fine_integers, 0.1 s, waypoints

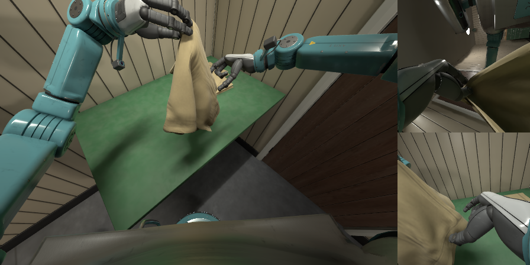R 556 -89 278, -32 75 -57, 92 39 0, 47, tips 16 4 124, 15 89 125, 6 44 75. L 480 1 451, 11 -95 -29, 71 28 -65, 1, tips 20 -37 124, 22 -55 126, 4 -51 126. Base. Head -4 54. Camera 141 -5 551, 58 -4 -81, -7 -100 0
55631,-8850,27781,-12536,-18821,-6505,4713,1571,419,12426,1526,8900,12513,626,4365,7465,47993,143,45113,7493,20279,-14377,67,1988,-3706,12383,2228,-5487,12615,380,-5060,12586,0,0,0,-672,9503

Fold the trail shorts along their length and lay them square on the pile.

54820,-7513,26775,-12592,-18816,-6536,4748,1560,386,12420,1532,8912,12509,579,4364,7455,47948,71,45283,7422,20273,-14353,0,1876,-6731,10884,1877,-3171,11487,507,-3895,11894,-9,50,-10,-672,9504
